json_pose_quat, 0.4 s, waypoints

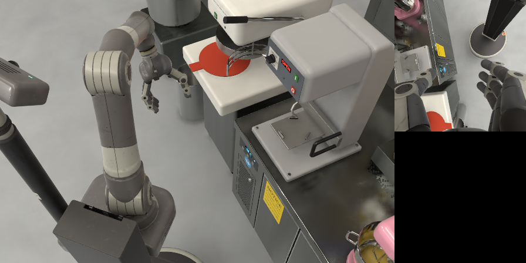R 471 54 1280, -18 -37 -91, -50 83 -24, 99, tips 0 -68 176, 30 54 178, 0 54 178, -30 54 178. Camera -371 -422 2352, 55 24 -80, 35 -93 -4
{"arm": {"position": [0.471, 0.054, 1.280], "rotation": [0.137, 0.240, -0.948, 0.161], "gripper": 0.099, "thumb": [0.000, -0.068, 0.176], "index": [0.030, 0.054, 0.178], "middle": [0.000, 0.054, 0.178], "ring": [-0.030, 0.054, 0.178]}}

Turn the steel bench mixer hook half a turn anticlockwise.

{"arm": {"position": [0.499, -0.022, 1.223], "rotation": [0.213, 0.370, -0.874, 0.231], "gripper": 0.087, "thumb": [0.000, -0.064, 0.176], "index": [0.030, 0.050, 0.178], "middle": [0.000, 0.050, 0.178], "ring": [-0.030, 0.050, 0.178]}}
